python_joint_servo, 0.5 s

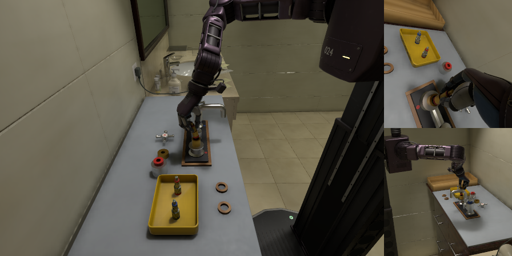R joints 90 38 -121 110 -127 50 -110, 465 -92 957, -21 -8 -98, 92 33 -22, 8, tips 13 29 105, 20 49 106, 6 50 105, -8 35 51, -18 34 46. Torso joints 783. Base. Camera 504 477 1321, -5 -84 -54, -100 8 -3
arm.servo_j([1.579, 0.663, -2.107, 1.920, -2.215, 0.872, -1.928])
arm.gripper.move(0.008)
arm.move_thumb(0.013, 0.029, 0.105)
arm.move_index(0.020, 0.049, 0.106)
arm.move_middle(0.006, 0.050, 0.105)
arm.move_ring(-0.008, 0.035, 0.051)
arm.move_little(-0.018, 0.034, 0.046)
torso.move(0.783)
base.move(0.000, 0.000, 0.000)

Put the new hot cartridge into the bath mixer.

arm.servo_j([1.550, 0.692, -2.096, 1.942, -2.289, 0.848, -1.890])
arm.gripper.move(0.000)
arm.move_thumb(0.013, 0.035, 0.103)
arm.move_index(0.019, 0.045, 0.105)
arm.move_middle(0.006, 0.047, 0.104)
arm.move_little(-0.018, 0.033, 0.047)
